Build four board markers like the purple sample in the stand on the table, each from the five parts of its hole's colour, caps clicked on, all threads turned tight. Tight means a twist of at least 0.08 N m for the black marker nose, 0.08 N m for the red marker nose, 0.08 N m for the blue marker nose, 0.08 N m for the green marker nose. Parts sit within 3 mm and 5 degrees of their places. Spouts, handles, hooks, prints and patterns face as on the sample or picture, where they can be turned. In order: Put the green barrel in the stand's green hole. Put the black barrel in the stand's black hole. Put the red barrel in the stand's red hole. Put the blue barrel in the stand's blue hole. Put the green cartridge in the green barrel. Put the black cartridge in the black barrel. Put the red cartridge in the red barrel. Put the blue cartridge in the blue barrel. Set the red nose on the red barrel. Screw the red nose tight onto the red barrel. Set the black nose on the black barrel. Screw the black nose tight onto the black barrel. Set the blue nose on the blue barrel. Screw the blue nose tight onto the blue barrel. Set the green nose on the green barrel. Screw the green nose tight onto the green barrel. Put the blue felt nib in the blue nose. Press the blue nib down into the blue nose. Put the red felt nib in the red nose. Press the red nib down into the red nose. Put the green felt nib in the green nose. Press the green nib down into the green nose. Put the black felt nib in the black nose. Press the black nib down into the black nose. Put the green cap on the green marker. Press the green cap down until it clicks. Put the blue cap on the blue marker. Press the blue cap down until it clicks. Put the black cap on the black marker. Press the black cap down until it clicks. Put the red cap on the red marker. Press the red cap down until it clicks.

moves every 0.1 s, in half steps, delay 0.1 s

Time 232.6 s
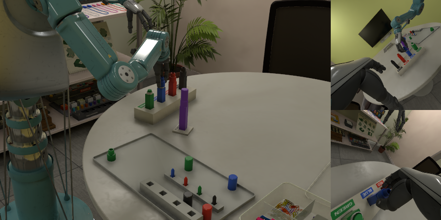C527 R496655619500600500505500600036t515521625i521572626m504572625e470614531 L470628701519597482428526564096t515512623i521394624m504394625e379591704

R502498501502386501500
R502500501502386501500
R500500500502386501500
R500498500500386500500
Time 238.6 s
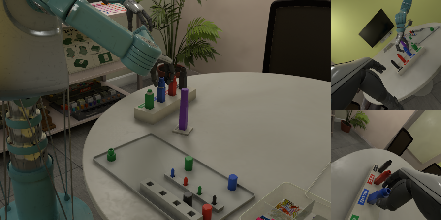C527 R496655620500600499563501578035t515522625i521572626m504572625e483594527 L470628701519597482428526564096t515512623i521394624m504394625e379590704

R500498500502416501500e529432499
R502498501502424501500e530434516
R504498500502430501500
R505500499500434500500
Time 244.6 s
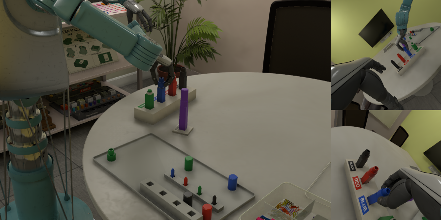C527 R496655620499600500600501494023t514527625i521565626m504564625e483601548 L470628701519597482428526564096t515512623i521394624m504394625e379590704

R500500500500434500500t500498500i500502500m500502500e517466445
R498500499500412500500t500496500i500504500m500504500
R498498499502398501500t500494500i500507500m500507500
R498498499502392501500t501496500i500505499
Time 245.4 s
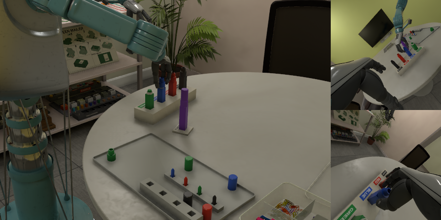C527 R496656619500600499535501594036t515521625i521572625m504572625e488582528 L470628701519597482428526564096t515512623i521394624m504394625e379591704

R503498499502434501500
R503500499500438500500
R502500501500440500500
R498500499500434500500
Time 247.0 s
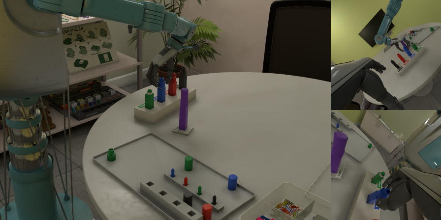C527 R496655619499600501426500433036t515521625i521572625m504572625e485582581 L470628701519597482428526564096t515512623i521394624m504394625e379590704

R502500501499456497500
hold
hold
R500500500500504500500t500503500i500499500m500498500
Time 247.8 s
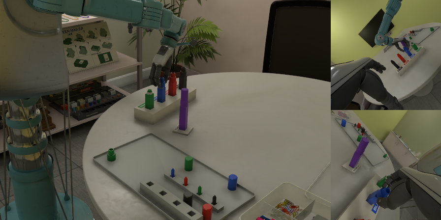C527 R497655619500600500437500423026t515527625i521569625m504567625e485582581 L470628701519597482428526564096t515512623i521394624m504394625e379590704

R500502500500578500500t500505500i500496500m500494500
R501500498500594500500t500500499i499500500m500494500
R498500499499602502500t501506498i499497499m501499499
R498500499499606502500t502512496i499494498m501498498e525502410
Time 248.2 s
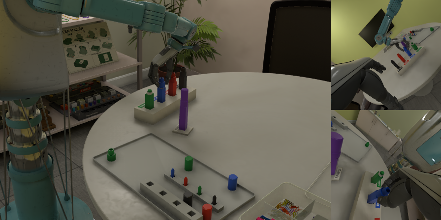C527 R497655619500600500404500472023t514527625i521567625m504563626e488584571 L470628701519597482428526564096t515512623i521394624m504394625e379591704

R498502499500606500500t502517496i500491498m500497498
R498500499500606500500i500492498m500496498
R498500499502608501500m500495498e508494388
R500500500503608499500t502514496
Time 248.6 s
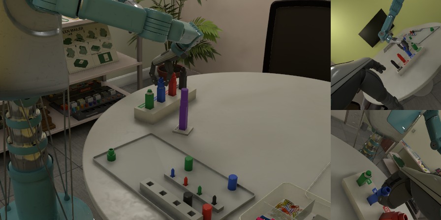C527 R496656619500600499412500548020t514530624i521566625m504564625e491583549 L470628701519597482428526564096t515512623i521394624m504394625e379591704

R497500501500604500500
R497500501500588500500e498472438
R497500501503572499500
R499500502503564499500
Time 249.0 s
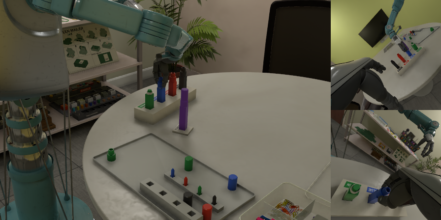C527 R496656619500600499464501593020t514530624i521566625m504564625e491578534 L470628701519597482428526564096t515512623i521394624m504394625e379590704

R497500501502560501500
R497500501499558502500e495500481
R497500501499558502500
R499500502500560500500
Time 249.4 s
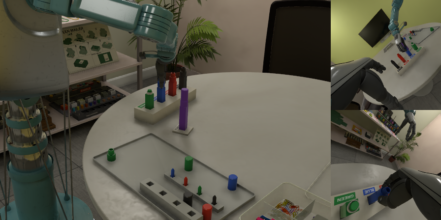C527 R496656619499600499507501600020t514530624i521566625m504564625e490577530 L470628701519597482428526564096t515512623i521394624m504394625e379591704

R501500503500570500500
R502500501500584500500
R503500502501594498500
R503500502501602498500e495546546
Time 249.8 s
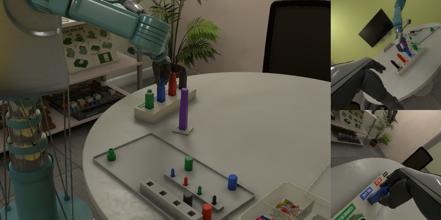C527 R496656619499600500558501582020t514530624i521566625m504564625e488586531 L470628701519597482428526564096t515512623i521394624m504394625e379591704

R503500502500606500500
R502500501498608499500
R502500501498598499500t503514496e489542583
R500500500497582501500
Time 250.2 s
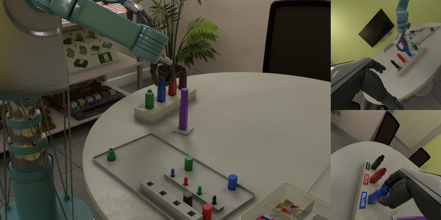C527 R496656620499600501598500519020t514530624i521566625m504564625e486596545 L470628701519597482428526564096t515512623i521394624m504394625e379591704

R500500500497556501500
hold
R498500499498506499500
hold
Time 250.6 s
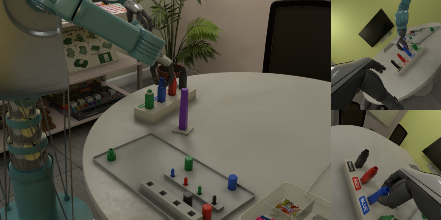C527 R496656620500600500599501486020t515530624i521566625m504564625e485598552 L470628701519597482428526564096t515512623i521394624m504394625e379591704

hold
hold
R500500500500496500500t501507498i500495499m500498499
R500500500500492500500t500499500i500499500m500499500
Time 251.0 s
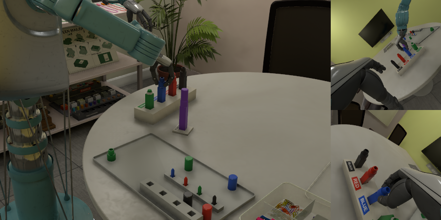C527 R496656620500600500599500487021t515530624i522566625m504564625e485598551 L470628701519597482428526564096t515512623i521394624m504394625e379591704

R501500498500484500500i500501500m500501500
R500500500500476500500t500499500i500502500m500502500
R500500500500456500500t500499500i500503500m500503500
R500500500500432500500t500498500i500503500m500503500e513468445
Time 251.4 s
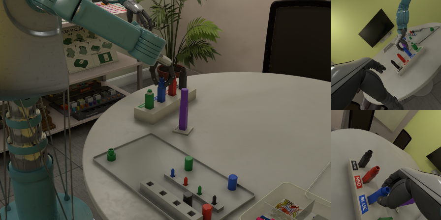C527 R496656620500600500600500507025t515527625i522569625m504566625e486596547 L470628701519597482428526564096t515512623i521394624m504394625e379591704

R500500500502408501500t500494500i500505500m500506500
R498500499501392503500i500503500
R498500496499388502500i500501500e507446431
R499500497502392501500
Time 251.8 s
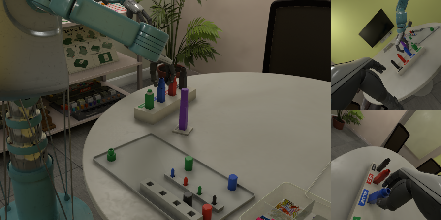C527 R496656619499600499569501572035t514522625i522573626m504572625e488587532 L470628701519597482428526564096t515512623i521394624m504394625e379591704

R500500500502408501500e511446478
R502498501502428501500
R502498501502440501500
R501500498502444501500
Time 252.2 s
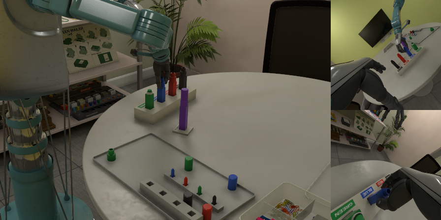C527 R496656619499600500518501598035t514522625i522572625m504572625e490577530 L470628701519597482428526564096t515512623i521394624m504394625e379591704

R503500499500446500500
R503500499500446500500
R500500500500444500500e504504521
R497500501500444500500
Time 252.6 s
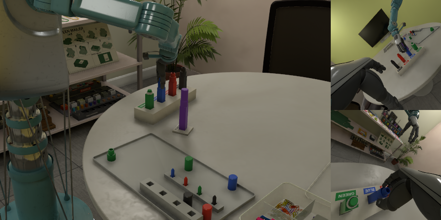C527 R497656619500600500479500598036t514522625i522572625m504572625e492575534 L470628701519597482428526564096t515512623i521394624m504394625e379590704

R497500501500440500500
R498500499500420500500
R501500498502398501500e504522578
R500500500502384501500
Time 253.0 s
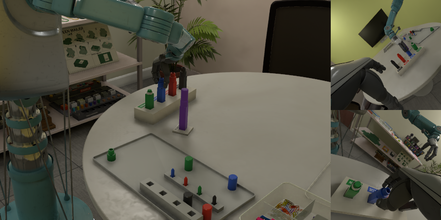C527 R496656619500600500429500570036t514522625i522572625m504572625e492580544 L470628701519597483428526564096t515512623i521394624m504394625e379591704

R501498503500380500500
R500500500498380499500e483506623
R503500499499380497500
R503500499499378497500
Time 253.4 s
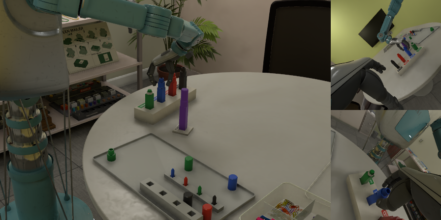C527 R496656619499600501401499490036t514522625i522572625m504572625e489582569 L470628701519597483428526564096t515512623i521394624m504394625e379591704

R502500501499380497500e471492590
R503500502499398497500
R504500500499422497500
R501502498498456499500
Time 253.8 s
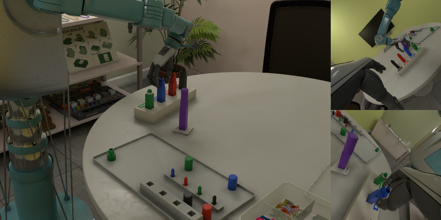C527 R497656619499600501433500425036t514522625i522572625m504572625e485581582 L470628701519597482428526564096t515512623i521394624m504394625e379590704

R501500498498484499500
hold
hold
R502500501501504498500t501504500i499497500m500497500
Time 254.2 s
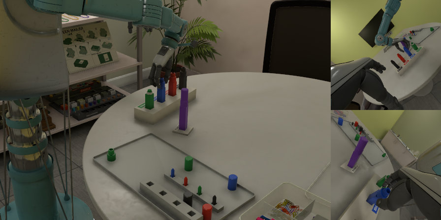C527 R497656619499600500439499421036t514522625i522572625m504572625e484580583 L470628701519597482428526564096t515512623i521394624m504394625e379590704

R502500501500510500500t501506500i499495500m500495500
R500500500500520500500t500506500i500495500m500495500
R498500499500534500500t500505500i500494500m500494500
R498500499500558500500t500505500i500494500m500494500e511502478
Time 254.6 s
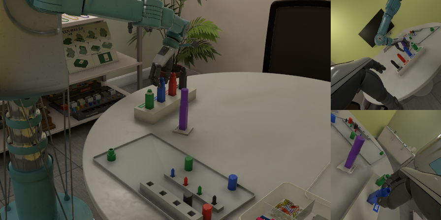C527 R497656619500600500428500431024t515528625i521567626m504566626e485581581 L470628701519597482428526564096t515512623i521394624m504394625e379590704

R500502500500580500500t500500499i500499500m500494500
R500502500500594500500t501504499i500497499m500499499
R498502499500600500500t501510497i500494498m501499498
R498500499500604500500t502516496i500491497m501497498e526498403
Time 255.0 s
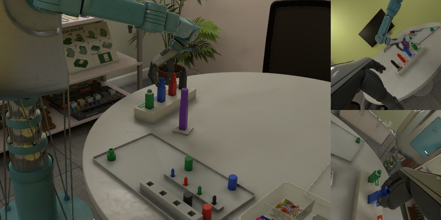C527 R497656619500600500401500489022t515528624i521564625m504564625e489582569 L470628701519597482428526564096t515512623i521394624m504394625e379591704

R498500499500604500500t502516496
R500500500502604501500e515490394
R500500500502604501500m500495498
R497500501502604501500t502514496i499491497
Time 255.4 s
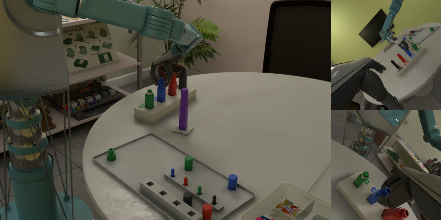C527 R497656619500600500421500561020t515529624i522565625m504564625e492580548 L470628701519597482428526564096t515512623i521394624m504394625e379591704

R497500501500600500500e496478418
R497500501502582501500e499466448
R499500502502564501500
R501500503500554500500
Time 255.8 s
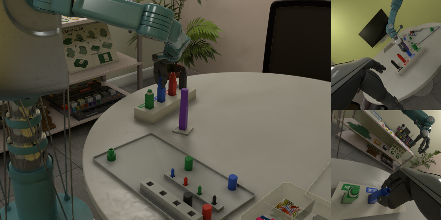C527 R496656619500600500471500596020t515529624i522564625m504564625e492574536 L470628701519597482428526564096t515512623i521394624m504394625e379590704

R499500502500550500500
R497500501501548503500
R497500501501548503500e494514482
R499500502500548500500
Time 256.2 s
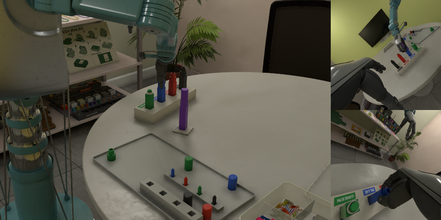C527 R496656620499600500506500600020t515529624i522564625m504564625e492572533 L470628701519597482428526564096t515512623i521394624m504394625e379590704

R502500501500550500500e484548472
R502500501500560500500e480560479
R503500499500580500500
R503500502501596498500
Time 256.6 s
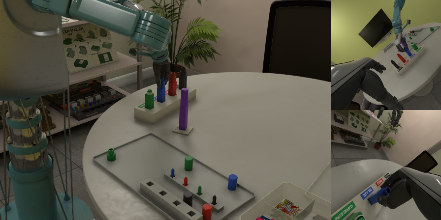C527 R496656619499600499550501587020t515529624i522564625m504564625e488583529 L470628701519597482428526564096t515512623i521394624m504394625e379590704

R502500504501604498500
R502500504498606499500e495548565
R502500501498604499500
R502500501498596499500e493534580
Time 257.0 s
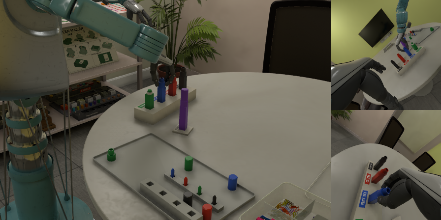C527 R497656620499600501598501520020t515529624i522564625m504564625e487594541 L470628701519597482428526564096t515512623i521394624m504394625e379590704

R500500500498580499500
R500500500498556499500
R499500502498528499500
hold
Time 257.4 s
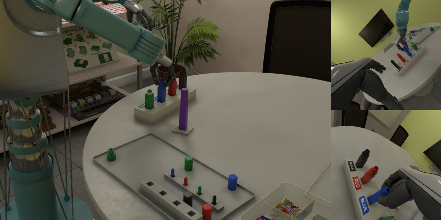C527 R497656620500600501599500486020t515529624i522564625m504564625e485598552 L470628701519597482428526564096t515512623i521394624m504394625e379590704

R500500500
hold
R500500500500498500500t501508498i499495499m500498499
R500500500500494500500t500501500i500499500m500499500
R500500500500488500500t500499500i500501500m500501500e507488493
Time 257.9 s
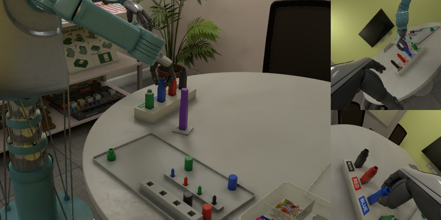C527 R497656620500600500599500487021t515529624i522565625m504564625e485598551 L470628701519597482428526564096t515512623i521394624m504394625e379590704

R500500500500482500500t500499500i500501500m500502500
R500500500500468500500t500498500i500502500m500502500
R500500500500448500500t500498500i500503500m500503500
R498500499500426500500t500494500i500505500m500505500
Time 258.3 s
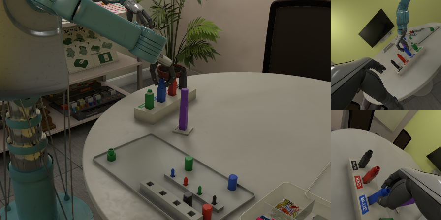C527 R497656620500600500600500506025t515526624i522567625m504567625e487595546 L470628701519597482428526564096t515512623i521394624m504394625e379591704

R498500499500406500500t500495500m500505500
R498500499502394501500t500497500e508448425
R498500499501390503500i499501500
R499500497501398503500
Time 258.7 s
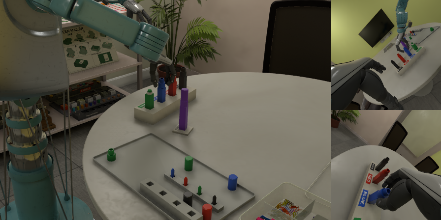C527 R496656620499600499565501576035t515522624i522572625m504572625e488585532 L470628701519597482428526564096t515512623i521394624m504394625e379590704

R500498500502416501500e511450486
R500498500502428501500
R500500500502434501500
R503500499502440501500
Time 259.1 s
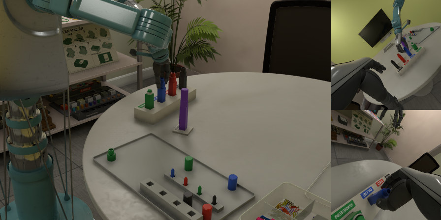C527 R496656619499600499520501598035t515522624i521572625m504572625e491575531 L470628701519597482428526564096t515512623i521394624m504394625e379591704

R504498500501446498500
R502498501500448500500
R498500499500444500500e495536511
R498500499500428500500e493554519
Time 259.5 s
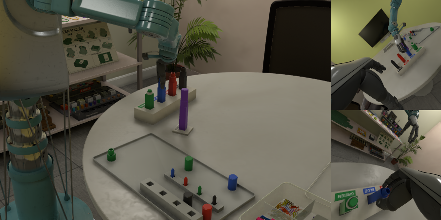C527 R497656620500600500474500597035t515522624i521572625m504572625e492576535 L470628701519597482428526564096t515512623i521394624m504394625e379590704

R499502497500412500500
R499500502502400501500
R499498502502394501500
R500500500500392500500e497508608
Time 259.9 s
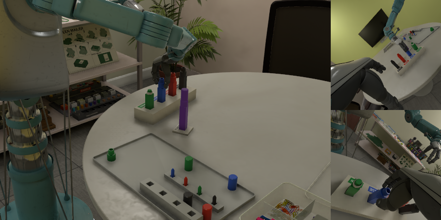C527 R496656619499600500424499565035t515522624i521572625m504572625e491584548 L470628701519597483428526564096t515512623i521394624m504394625e379591704

R501500498499390497500
R503500499499390497500
R503500499499390497500e478490609
R502500501499404497500
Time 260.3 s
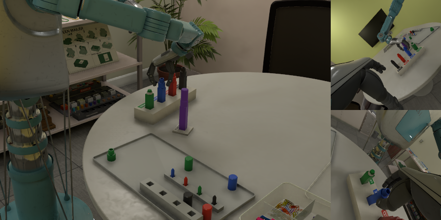C527 R496656619499600501400499491035t515522624i521572625m504572625e488584571 L470628701519597483428526564096t515512623i521394624m504394625e379590704

R504498500499424497500
R503500499497454498500
R503500499498480499500
hold
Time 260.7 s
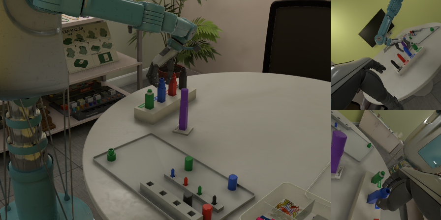C527 R497656619499600500415499447035t515522624i521572625m504572625e485583579 L470628701519597482428526564096t515512623i521394624m504394625e379590704

hold
R500500500499506497500t500502500i500499500m500499500
R500500500499510497500t500506500i500493500m500493500
R500500500500522500500i500495500m500490500
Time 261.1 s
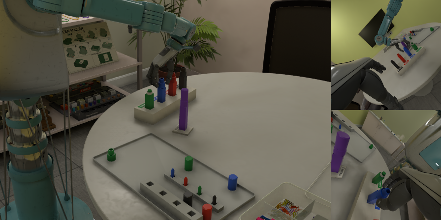C527 R497656619500600500414500448033t515523624i521571625m504571625e486583578 L470628701519597482428526564096t515512623i521394624m504394625e379590704

R500500500500536500500t500505500i500495500m500495500
R501500498500558500500t500505500i500495500m500496500e516498458
R500502500500578500500t501505499i500496499m500498499
R500502500500594500500t502515496i500490497m500495498
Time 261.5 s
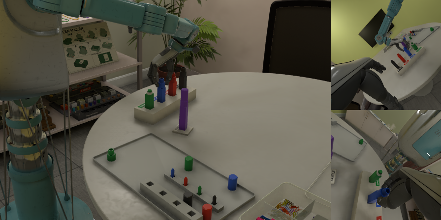C527 R497656619500600500402500479022t514527625i521566626m504564626e488583570 L470628701519597482428526564096t515512623i521394624m504394625e379590704

R498502499500604500500t503524492i499485495m501492497e521498396
R498500499502606501500t503522492i499486495m501494497
R498500499502608501500t503521493i499485495m501492497
R500500500502608501500t503520494e502484398
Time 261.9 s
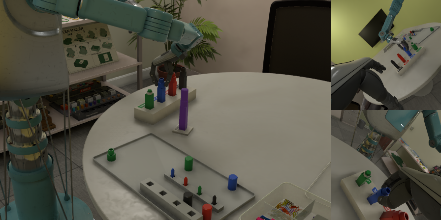C527 R497656619500600500414500552020t515529624i521565625m504563625e492583548 L470628701519597482428526564096t515512623i521394624m504394625e379591704

R500500500502604501500i499486496m500493498
R499500502502584501500t503519494i499487496e500466446
R497500501500562500500e504456474
R499500502500552500500t502518495i499488496m500494498e507452493
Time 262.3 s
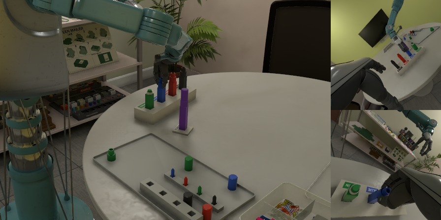C527 R497656619500600500466500594020t515529624i521564625m504562625e492575536 L470628701519597482428526564096t515512623i521394624m504394625e379590704

R500500500500550500500t502517495m500495498
R498500499500546500500t502516495i499489496
R497500501501544503500i499489497
R497500501501544503500
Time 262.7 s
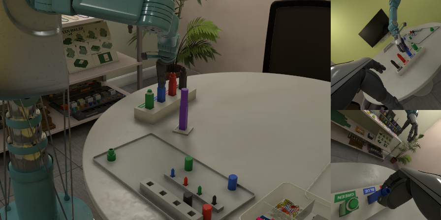C527 R496656619500600500500500600020t515529624i521564625m504562625e493570535 L470628701519597482428526564096t515512623i521394624m504394625e379590704

R500500500500546500500
R502500501500550500500
R502500501500552500500
R502500501500554500500t502515496
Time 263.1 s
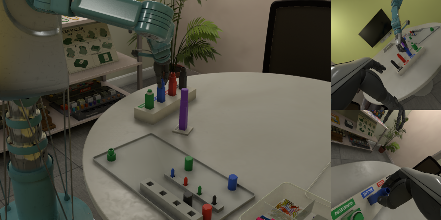C527 R496656620499600500534500594020t515529624i521565625m504562625e491577531 L470628701519597482428526564096t515512623i521394624m504394625e379590704

R502500501501554498500i500490497e496524510
R502500501501554498500
R499500502500552500500
R499500502499552502500t505515496
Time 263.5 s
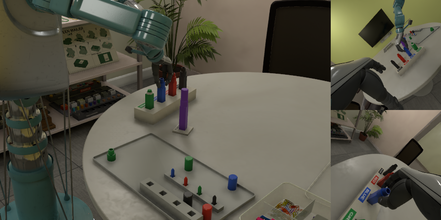C527 R496656620500600500567500574020t512529624i522564625m504563625e490582534 L470628701519597482428526564096t515512623i521394624m504394625e379590704

R499500502500552500500
R499500502500554500500t508515496
R499500502500550500500e500518538
R499500502500536500500
